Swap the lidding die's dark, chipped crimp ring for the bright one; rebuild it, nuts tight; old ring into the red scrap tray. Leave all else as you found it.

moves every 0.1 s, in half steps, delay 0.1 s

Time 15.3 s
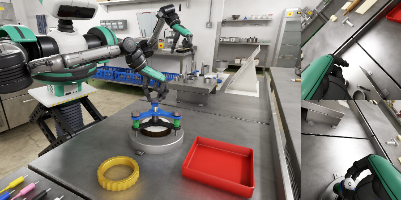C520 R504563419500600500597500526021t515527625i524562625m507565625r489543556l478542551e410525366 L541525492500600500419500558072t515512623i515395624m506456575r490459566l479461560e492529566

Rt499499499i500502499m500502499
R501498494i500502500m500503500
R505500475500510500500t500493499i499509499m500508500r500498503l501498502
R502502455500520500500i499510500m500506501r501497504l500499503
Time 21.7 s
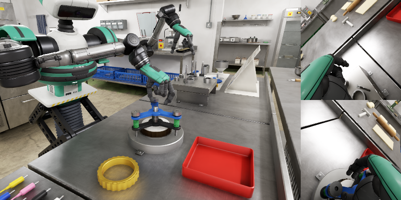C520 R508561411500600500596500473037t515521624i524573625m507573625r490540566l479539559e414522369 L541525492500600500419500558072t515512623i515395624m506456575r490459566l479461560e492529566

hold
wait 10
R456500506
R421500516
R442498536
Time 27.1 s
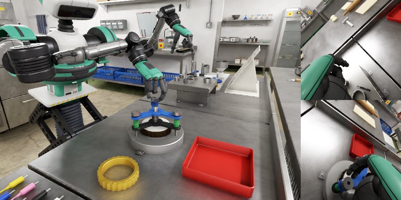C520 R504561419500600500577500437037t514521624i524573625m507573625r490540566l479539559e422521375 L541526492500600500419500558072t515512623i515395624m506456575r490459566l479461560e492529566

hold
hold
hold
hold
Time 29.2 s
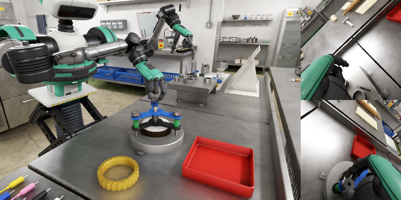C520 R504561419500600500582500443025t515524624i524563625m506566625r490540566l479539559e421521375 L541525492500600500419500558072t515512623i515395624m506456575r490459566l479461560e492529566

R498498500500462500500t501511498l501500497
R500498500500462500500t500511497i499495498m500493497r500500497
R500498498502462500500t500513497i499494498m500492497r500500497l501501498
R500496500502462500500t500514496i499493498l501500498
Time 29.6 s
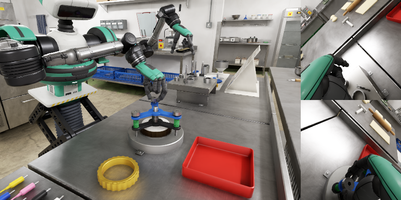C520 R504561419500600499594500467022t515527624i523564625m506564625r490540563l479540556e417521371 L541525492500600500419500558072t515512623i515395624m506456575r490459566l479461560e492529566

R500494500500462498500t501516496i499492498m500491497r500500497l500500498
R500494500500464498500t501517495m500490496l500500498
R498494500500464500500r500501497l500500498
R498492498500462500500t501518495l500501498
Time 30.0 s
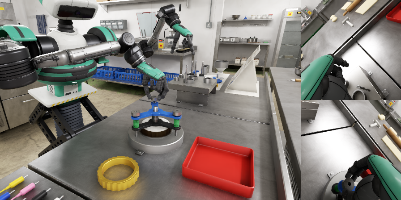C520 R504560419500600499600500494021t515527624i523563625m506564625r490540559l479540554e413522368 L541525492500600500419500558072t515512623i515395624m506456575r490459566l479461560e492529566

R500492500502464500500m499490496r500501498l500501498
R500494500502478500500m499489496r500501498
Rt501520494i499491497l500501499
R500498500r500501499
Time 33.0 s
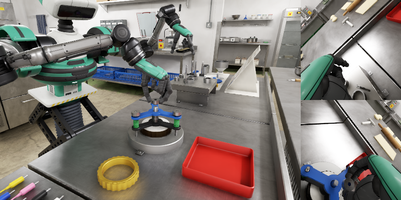C520 R505554391500600500600500494023t514526624i523563625m506564625r490543557l478542552e402521362 L541525492500600500419500558072t515512623i515395624m506456575r490459566l479461560e492529566

R501498401498524500500r500499502
R501498399500522500500l500500501
R503498399500522500500i500499500
R501500401500522500500m500496498
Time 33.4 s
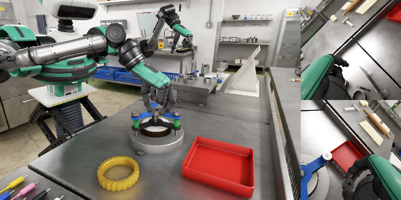C520 R505554370500600500597500478023t515526624i523564625m506564626r490542559l478541553e399521361 L541525492500600500419500558072t515512623i515395624m506456575r490459566l479461560e492529566

R501502401498524500500t500505499r500500501
R502512403498524500500
R501536417500520500500l501499501
R502560435500514498500
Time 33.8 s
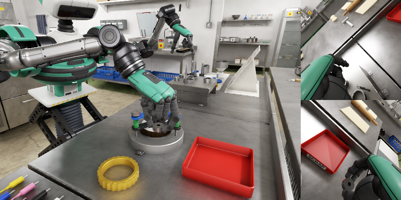C520 R506556349499600500592501462023t515526624i524564625m506564625r490542560l478541554e399521361 L541525492500600500419500558072t515512623i515395624m506456575r490459566l479461560e492529566

R501580460498508498500
R500590482
R499592496
R500586500
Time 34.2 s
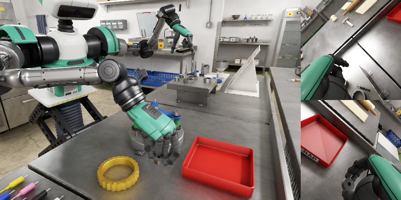C520 R506574342500600500590500457023t515526624i524564625m506564625r490542560l479540555e399527361 L541525492500600500419500558072t515512623i515395624m506456575r490459566l479461560e492529566

R500568500
R500548500
R500530502
R500522502
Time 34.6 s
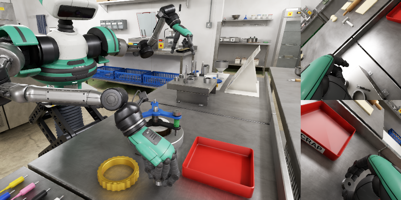C520 R506587342500600500590500457023t515526624i524564625m506564625r490542560l479540555e399532362 L541525492500600500419500558072t515512623i515395624m506456575r490459566l479461560e492529566

R500512500
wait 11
Rt500504499m500497499
Rt500501500i500499500m500499500
Rt500499500i500501500m500501500
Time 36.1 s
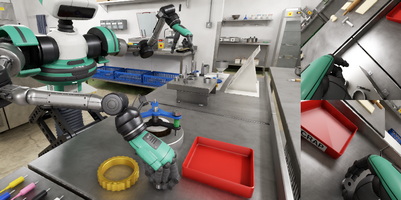C520 R506589342500600500590500457023t515526624i524564625m506564625r490542560l479540555e399534362 L541525492500600500419500558072t515512623i515395624m506456575r490459566l479461560e492529566

Rt500499500m500501500
Rt500498500i500502500m500502500
Rt500498500i500503500m500503500
Rt500495500i500506500m500506500r500500501
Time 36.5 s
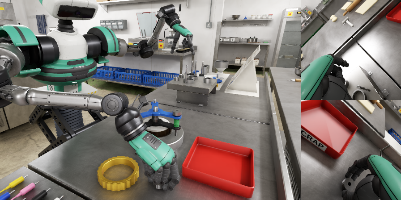C520 R506589342500600500590500457026t515524624i524565625m506566626r490542560l479540555e399534362 L541525492500600500419500558072t515512623i515395624m506456575r490459566l479461560e492529566

Rt500493500i500510500m500509500r500500502l500500502
Rl500500503
Rr500500502
Rr500500502l500500502
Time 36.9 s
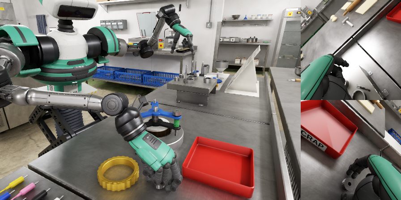C520 R506589342500600500590500457041t514518624i524574625m506575626r490541562l478540556e399534362 L541525492500600500419500558072t515512623i515395624m506456575r490459566l479461560e492529566

Rt501500500r500500502
Rr500500502l500500501
Rl501500501
Rr500499501
Rr500499501
R500498500l500499501
R498486500
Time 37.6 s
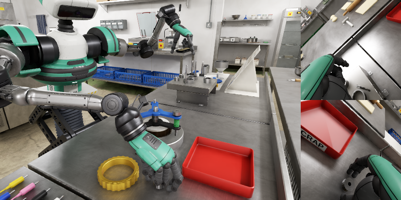C520 R506589342500600500590500457044t515517624i524576625m506576626r490541565l479540559e399534362 L541525492500600500419500558072t515512623i515395624m506456575r490459566l479461560e492529566

R498468500
R500442500
R500422502
R501408504
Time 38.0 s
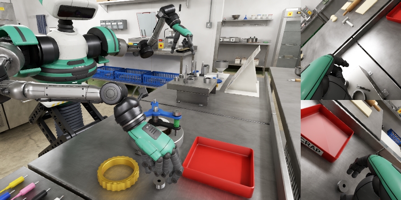C520 R506580342500600499590499457044t515517624i524576625m506576626r490540566l478539560e399531362 L541525492500600500419500558072t515512623i515395624m506456575r490459566l479461560e492529566

R499406504
R504412514
R508422529502504502500
R514442543500514502500
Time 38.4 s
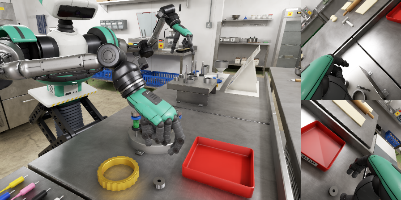C520 R506562344500600500590500457044t515517624i524576625m506576626r490540566l478539560e399524361 L541525492500600500419500558072t515512623i515395624m506456575r490459566l479461560e492529566

R519462552500526500500
R522480564500534500500
R526492573500536500500
R527496581500534500500
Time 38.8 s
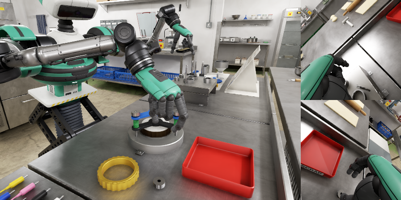C520 R510554356500600500580500440044t515517624i524576625m506576626r490540566l478539560e405519363 L541525492500600500419500558072t515512623i515395624m506456575r490459566l479461560e492529566

R527500583500534502500
R527500583500534502500
R529500583500534500500
R529500583500534500500
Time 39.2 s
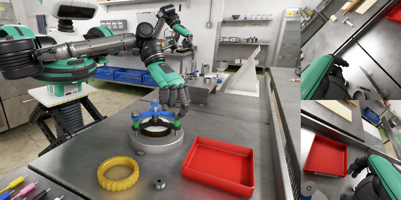C520 R516554373500600500562500422044t515517624i524576625m506576626r490540566l478539560e416517370 L541525492500600500419500558072t515512623i515395624m506456575r490459566l479461560e492529566

R526500579500534500500
R520500564500526500500
R514500545500518502500
R507498521500510502500
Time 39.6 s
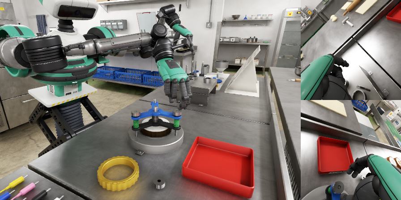C520 R522554388500600500544500410044t515517624i524576625m506576626r490540566l478539560e428515382 L541526492500600500419500558072t515512623i515395624m506456575r490459566l479461560e492529566

hold
hold
hold
hold
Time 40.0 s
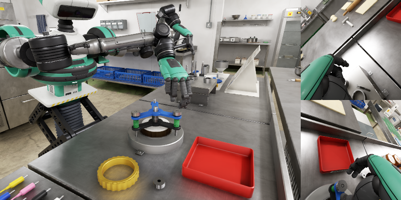C520 R522554389500600500541500409044t515517624i524576625m506576626r490540566l478539560e431515385 L541525492500600500419500558072t515512623i515395624m506456575r490459566l479461560e492529566

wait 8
R500508500t500502500i500499500m500498500
R500518500t500505500i500495500m500494500
R500528500t500505500
R500530500t500505500i500495500m500494500
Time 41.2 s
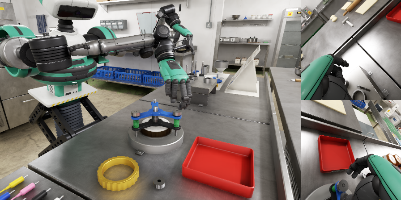C520 R522556390500600500542500409040t515519624i524574625m506574626r490540566l478539560e430516385 L541525492500600500419500558072t515512623i515395624m506456575r490459566l479461560e492529566

R500528500t500504500i500495500m500494500
R498522500t500504500m500494500
R498512500t500504500i500495500m500494500
Rt500505500i500495500m500499500
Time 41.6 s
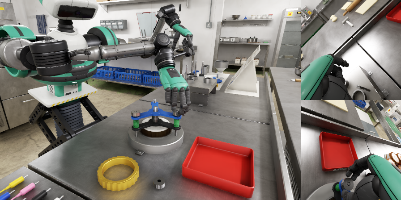C520 R522562390500600500542500409027t515525625i524568625m506566626r490540566l478539560e430518384 L541525492500600500419500558072t515512623i515395624m506456575r490459566l479461560e492529566

Rt499500500i500495500
Rt500506498i499498499m500495498
Rt501518495i499493498m500489496r500500498l501501498
Rt502524492i498490496m500487494r500500497
Rm499488495l501500497
R500498500500496498500t503523493i498489497m499487495r500500497l501500497
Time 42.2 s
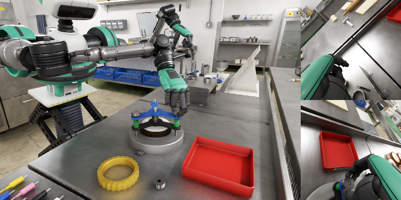C520 R522563389500600500542500409021t515528624i524564625m507564625r490540564l479540558e430519384 L541525492500600500419500558072t515512623i515395624m506456575r490459566l479461560e492529566

R500498500500480498500t503523492r500500497
R500498500500464500500t503524492r500500497l500500498
R500498500500454500500i499488496r500500497l500500498
R502498500502452498500t501526491i499487496m500488495l500500498
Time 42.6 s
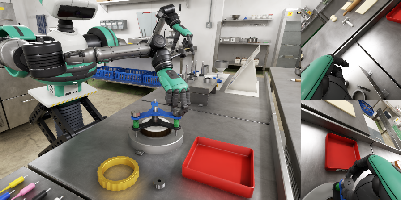C520 R522563389500600500557500418020t518528624i523565625m506562625r490540560l479539555e427519381 L541525492500600500419500558072t515512623i515395624m506456575r490459566l479461560e492529566

R502498502502452498500t499529489i499485495m500487494r500501497l500501498
R502498504500452500500t497532487i498484494l500501498
R502498504500452500500t495531487
R502496504500450498500t492530487i497484494r500501499l500501499
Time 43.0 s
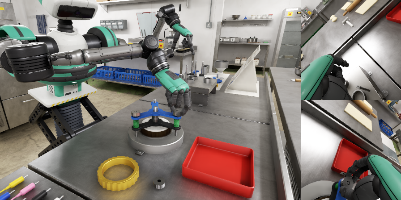C520 R522563389500600500581500442018t524529624i524564625m505560625r490541557l479540552e421520375 L541525492500600500419500558072t515512623i515395624m506456575r490459566l479461560e492529566

R504496503500450498500t490530488l500501499
R504496503500450498500
R502496504502450500500t489530488r499501499
R502496504502454500500
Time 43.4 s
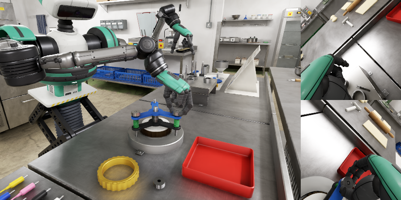C520 R522563389500600500596500473018t522529624i524565625m505560625r490542556l478541551e417521371 L541525492500600500419500558072t515512623i515395624m506456575r490459566l479461560e492529566

R502496502500470498500
hold
Ri498486495m500484493r500501500
hold
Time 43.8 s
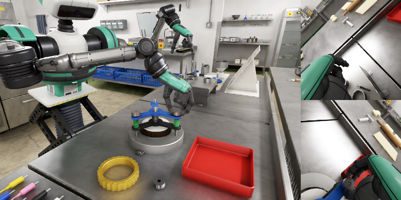C520 R522563390501600500600499491020t512528624i524563625m506563626r490542556l478541551e415523370 L541525492500600500419500558072t515512623i515395624m506456575r490459566l479461560e492529566

Rt503531488
hold
hold
Rt505531488
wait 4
Rt506531488
hold
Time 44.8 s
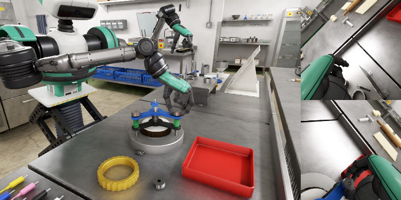C520 R522563390501600500600499491020t512528624i525563625m506563626r490543556l478541551e415523370 L541525492500600500419500558072t515512623i515395624m506456575r490459566l479461560e492529566

hold
hold
hold
Rt506531487i496486495
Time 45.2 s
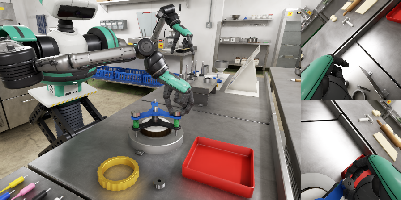C520 R522563390501600500600499491020t513528624i525563625m506563626r490543556l478541551e415523370 L541525492500600500419500558072t515512623i515395624m506456575r490459566l479461560e492529566

hold
hold
Rt502517495i499492498m500492497
R500494498t499500500i501500500m500501500
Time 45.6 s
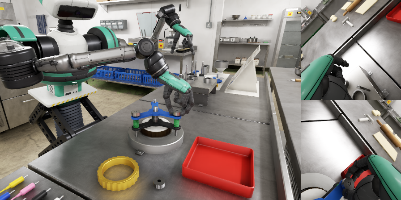C520 R522563390501600500600499491020t515528624i524564625m506563625r490543556l478541551e415523370 L541525492500600500419500558072t515512623i515395624m506456575r490459566l479461560e492529566

Rt499499500i501501500
Rt499499500i500501500m500502500
R500496500t499499500i500502500m500502500
R499498496500502502500t500498500i500502500m500503500
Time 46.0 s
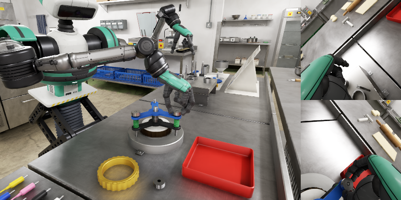C520 R522562389501600500600499491025t514525625i525565625m506565626r490543556l478541551e415522370 L541525492500600500419500558072t515512623i515395624m506456575r490459566l479461560e492529566

R495500476500510502500t500493500i500508500m500508500r500498503l500500502
R489502459500518500500t501495500i499506500r500497504l500499503
R470502468500524500500r500498506l501498506
R459500493500524500500t501500500
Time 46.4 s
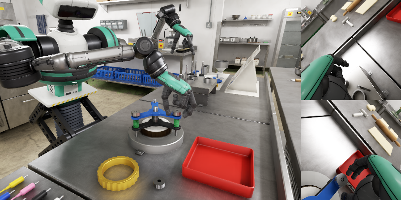C520 R520562384500600500598500482037t514520625i524572625m506572626r490541559l478541553e414522369 L541526492500600500419500558072t515512623i515395624m506456575r490459566l479461560e492529566

R474498530500524500500l500500503
R501500558500524500500r500500502l500500502
R524500576500522502500r500500502
R538500580502520502500i502495500r500500502
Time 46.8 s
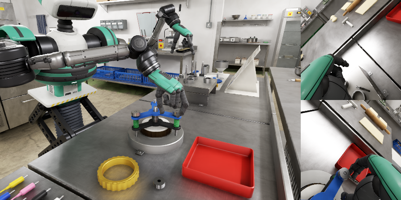C520 R517562389501600500593499463042t515520625i522582626m506573626r490540563l478540558e412521368 L541525491500600500419500558072t515512623i515395624m506456575r490459566l479461560e492529566

R557500533500520502500i501490499m501497499r500500502l501500501
R565498475500522500500i500497500m501492498
R536498447500522500500m501498499
R495502446500522500500i500501500
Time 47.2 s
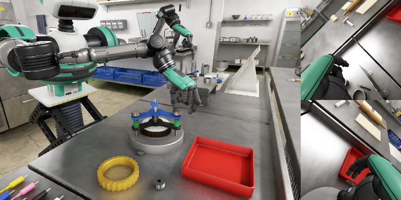C520 R529562392500600500586500449037t515520625i524572625m506573625r490540566l479539559e424519378 L541525493500600500419500558072t515512623i515395624m506456575r490459566l479461560e492529566

R473500447500514498500
R461500449t492503499
R438502474t490506499e450510456
R427502509t488513499
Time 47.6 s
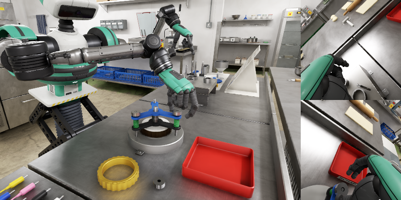C520 R523562384501600500581499442045t519513625i524573625m507573625r490540566l479539559e421519374 L541525493500600500419500558072t515512623i515395624m506456575r490459566l479461560e492529566

R462502547t496505499
R510498561t499501500
R539498566
R549500566i501493499
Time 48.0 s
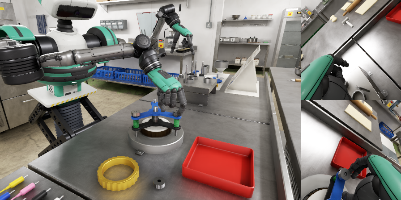C520 R517562390501600500581499441041t514522624i523582626m507573625r490540566l479539559e416520371 L541525491500600500419500558072t515512623i515395624m506456575r490459566l479461560e492529566

R557500521t501499500i501491499
R558498466i500498500m500492499
R527498442m500498500
R489500449
